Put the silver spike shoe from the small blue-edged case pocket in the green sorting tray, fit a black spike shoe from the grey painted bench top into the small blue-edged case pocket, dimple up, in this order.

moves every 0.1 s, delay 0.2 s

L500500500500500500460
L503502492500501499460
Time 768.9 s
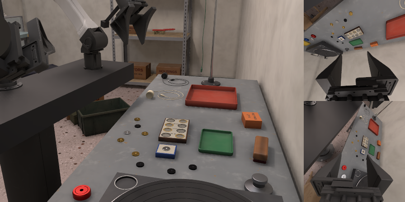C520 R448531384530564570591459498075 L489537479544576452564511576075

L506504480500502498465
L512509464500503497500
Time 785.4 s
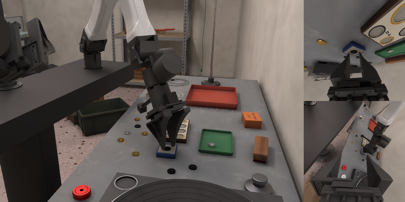C520 R448531384530564570591459498075 L513594413530579446585503552028

L498477501495500497500
L497471504491500494500
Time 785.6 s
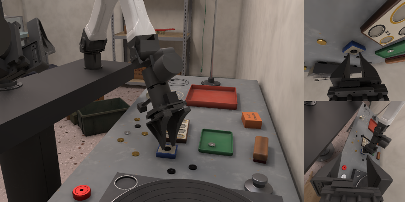C520 R448531384530564570591459498075 L513593413530579446585503552028

L496468509488500492500
L493470511487500492500
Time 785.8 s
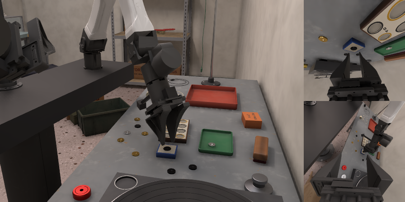C520 R448531384530564570591459498075 L513588414532576443585503552028

L492474511488500492500
L495480509491500494500
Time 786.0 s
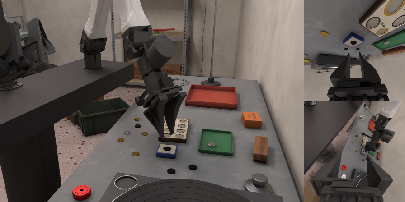C520 R448531384530564570591459498075 L511583415536569437586502551028

L498488506
hold
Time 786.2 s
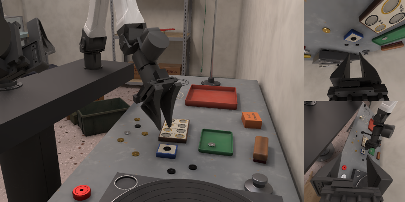C520 R448531384530564570591459498075 L510579417538564434586502551028

hold
hold
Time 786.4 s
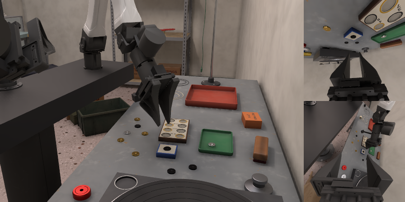C520 R448531384530564570591459498075 L510578418539563433586502551028

hold
hold
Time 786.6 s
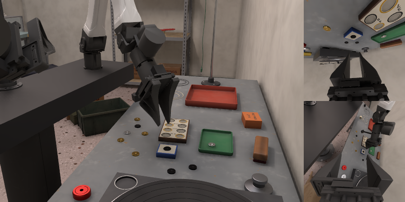C520 R448531384530564570591459498075 L510578418539563433586502551028

hold
hold
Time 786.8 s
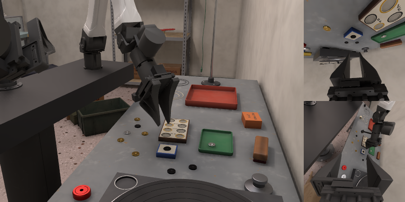C520 R448531384530564570591459498075 L510578418539563433586502551028

hold
hold
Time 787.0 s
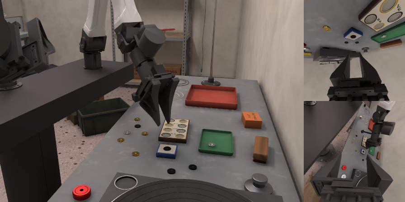C520 R448531384530564570591459498075 L510578418539563433586502551028

hold
hold
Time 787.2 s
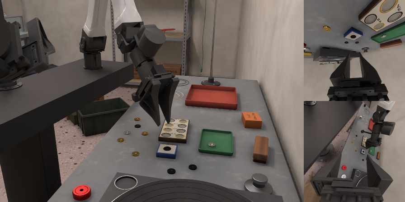C520 R448531384530564570591459498075 L510578418539563433586502551028

done
